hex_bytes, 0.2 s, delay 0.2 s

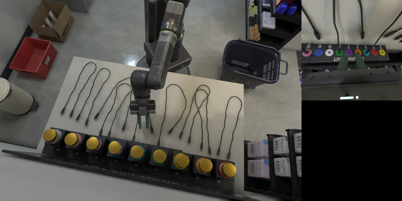R -26 801 172, 3 70 -71, 100 0 4, 21. Base. Camera 882, 1 94 35, 100 -1 0

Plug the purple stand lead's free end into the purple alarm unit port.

83487D7DB7C27FC7BACE8800800800
